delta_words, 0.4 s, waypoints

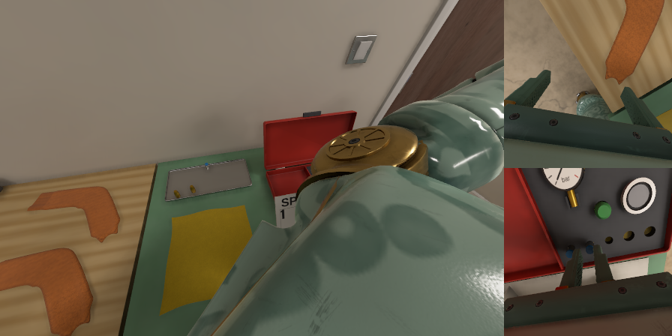R 320 499 354, 0 100 -1, 98 0 22, 18. L -464 411 -88, -22 97 14, 54 0 84, 110. Base. Head -57 48. Camera 1360, 0 74 67, 100 0 0

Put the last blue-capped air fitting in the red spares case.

R left 154 up 14 away 24 tipaway 0 open 4 L down 1 tipaway 0 B500500500
